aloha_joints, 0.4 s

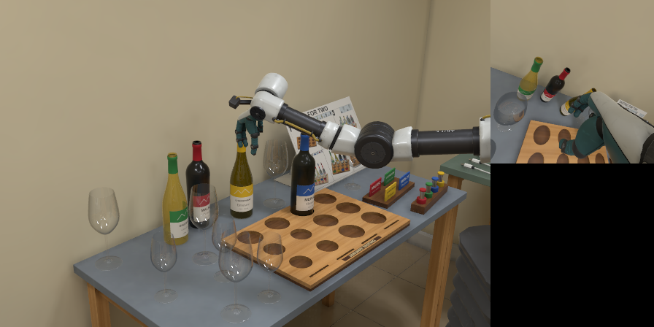R joints 72 20 38 -20 -84 44, 635 -520 352, 0 0 -100, 45 -90 0, 51, tips 15 14 125, 24 79 125, 6 80 125, -10 40 66, -22 39 60. Torso joints 403. Base. Camera 647 1112 989, 0 -92 -39, -100 0 0
[1.263, 0.341, 0.655, -0.349, -1.459, 0.766, 0.53, 0.015, 0.014, 0.125, 0.024, 0.079, 0.125, 0.006, 0.080, 0.125, -0.010, 0.040, 0.066, -0.022, 0.039, 0.060, 0.403, 0.000, 0.000, 0.000]

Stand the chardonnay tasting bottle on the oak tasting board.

[1.267, 0.341, 0.647, -0.349, -1.455, 0.767, 0.53, 0.015, 0.013, 0.124, 0.024, 0.079, 0.125, 0.007, 0.080, 0.125, -0.010, 0.040, 0.066, -0.021, 0.039, 0.060, 0.403, 0.044, 0.010, -0.063]
